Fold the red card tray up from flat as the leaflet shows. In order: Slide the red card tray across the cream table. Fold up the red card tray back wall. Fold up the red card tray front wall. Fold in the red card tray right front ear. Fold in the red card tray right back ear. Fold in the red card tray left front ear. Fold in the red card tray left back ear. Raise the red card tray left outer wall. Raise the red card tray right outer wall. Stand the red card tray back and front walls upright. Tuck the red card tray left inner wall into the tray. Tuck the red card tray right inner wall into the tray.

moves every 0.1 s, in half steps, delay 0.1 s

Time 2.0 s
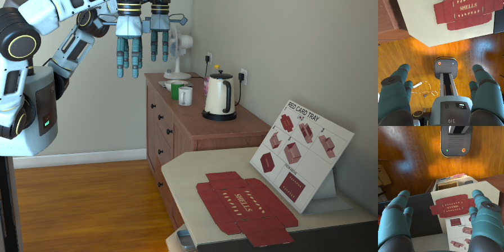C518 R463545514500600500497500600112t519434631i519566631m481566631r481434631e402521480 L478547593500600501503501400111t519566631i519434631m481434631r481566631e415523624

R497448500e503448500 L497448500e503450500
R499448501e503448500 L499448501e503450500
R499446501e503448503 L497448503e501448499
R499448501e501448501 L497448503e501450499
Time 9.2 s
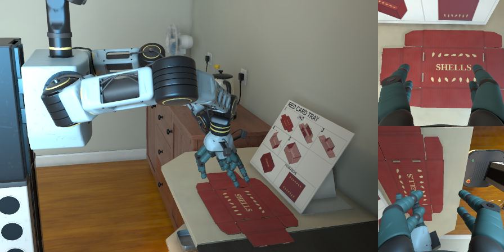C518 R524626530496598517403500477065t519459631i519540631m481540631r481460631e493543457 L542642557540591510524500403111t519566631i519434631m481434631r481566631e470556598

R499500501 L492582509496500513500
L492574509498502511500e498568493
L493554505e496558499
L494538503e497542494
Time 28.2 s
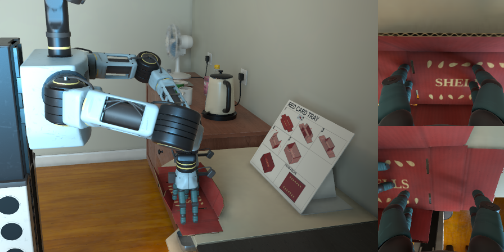C518 R502656525499600505522505403112t519434631i519566631m481567631r481433631e494568454 L503661572500600501521501402111t519566630i519433631m481434631r481566630e463565623

R533468425r500501500
R536454425 Lt500497502m500506502r500495503
R550438437 Li500505502
R569434454
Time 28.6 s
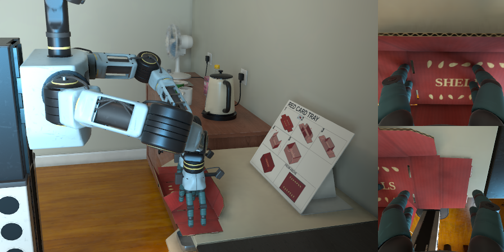C518 R508649513499600506522506403112t519434631i519566631m481567631r481435631e489564443 L503660572500600501521501402111t519566631i519434631m481434631r481566631e463565623

R591448478
R609470497e521488533
R618488513e532496557 Li500505501
R621496519
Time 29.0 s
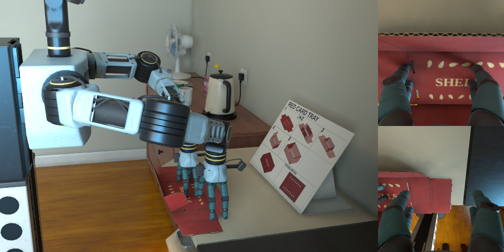C518 R526642510498600505522506403112t519434631i519566631m481567631r481435631e490561446 L503660572500600501521501402111t519566631i519434631m481434631r481566631e463565623

R623500520
R608512518 Lr500494502
R571542514
R530570506
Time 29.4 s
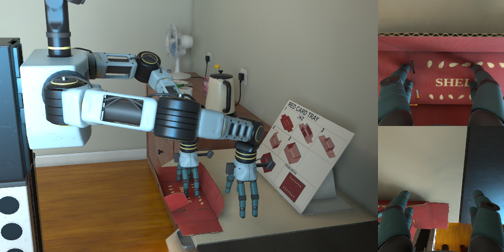C518 R545644513498600505522506403112t519434631i519566631m481567631r481435631e496565459 L503660572500600501521501402111t519566631i519434631m481434631r481566631e463565623

R494580500
R471570496
R450544492
R437520489
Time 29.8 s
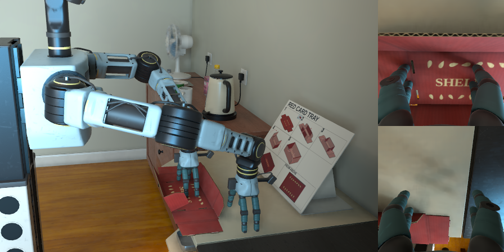C518 R542656513499600505522505403112t519434631i519566631m481567631r481435631e495570459 L503660572500600501521501402111t519566631i519434631m481434631r481566631e463565623

R430504488
R430500490r500499500 Li500505502
R432502495e487488467
R436502504e492488479
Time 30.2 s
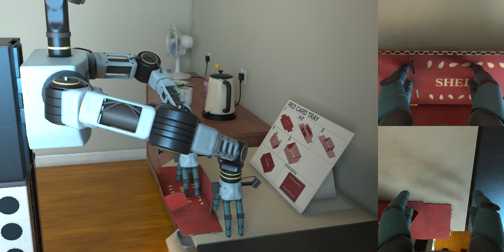C518 R530657511499600505521505402112t519434631i519566631m481567631r481434631e493568451 L503660572500600501521501402111t519566631i519434631m481434631r481566631e463565623

R440500515
R443500527 Lt500497502
R448500539
R455500549
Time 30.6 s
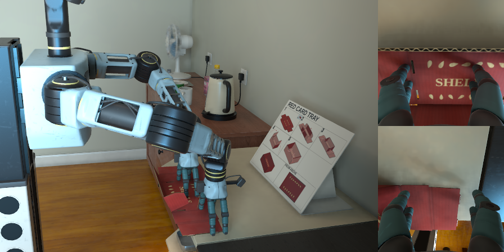C518 R520657514499600505521505402112t519434631i519566631m481567631r481435632e492567450 L503660572500600501521501402111t519566631i519434631m481434631r481566631e463565623

R464500560
R477500566
R495500568
R507500561t500498499
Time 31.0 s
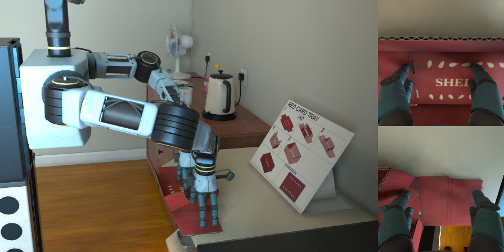C518 R515657525499600505522505402112t519435632i519566631m481567631r481434631e495568458 L503660572501600501521500402111t519566632i519434631m481434631r481566631e463565623

R509500538t500498499 Lt499497501i500504503
Rt500498499
hold
R500500500 Li500505502
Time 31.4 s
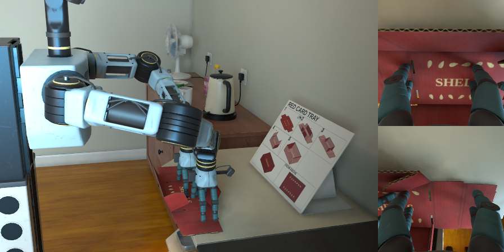C518 R516657530499600505522505403112t518434631i519566631m481567631r481434631e496569462 L503660572501600501521501402111t518566632i519434632m481434631r481566631e463565623

hold
R500498492t500509501i500492500m500491500r500508500 Lt500497500i500505501
R500490462t500513501i500488500m500487500r500512500
R501476433t500512500 L496504502
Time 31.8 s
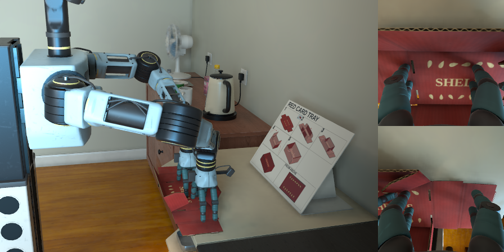C518 R516656528499600505522505403103t518441632i519560632m481560632r481440632e496568460 L503660572501600501521501402111t518566631i519434632m481434631r481566631e463565623

R505454423t500510499i500490499m500490499r500510499 L497462500i500505501
R504432439t500510499i500490499m500490499r500511499e477460439 L497416500
R496408478t500511500i500489500m500489500r500511500 L497378500t500500501i500501500m500501500r500498501
R487402520497500500500t500506500i500490500m500495500r500505500 L483378509t500502500i500497499m500497499r500503499
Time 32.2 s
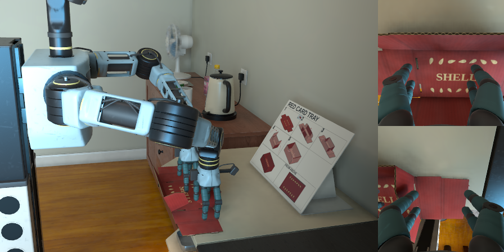C518 R517646517499600506522506403077t518454631i519548631m481547631r481453631e492562448 L504649572500600502520502402109t518564632i519438632m481439633r481561633e462559626

R479430565t500505500i500495500m500495500r500505500 L455414532497500503500i500496499m500496499
R475464596494500500500t500502500i500499500m500498500r500502500 L426454557496500507500m500496499r500504499
R472488613494500500500t500508500i500491500m500489500r500512500e534494605 L403488574493500510500i500498499
R468496617494500497500t500502500i500498500m500498500r500502500 L395504580493498510500
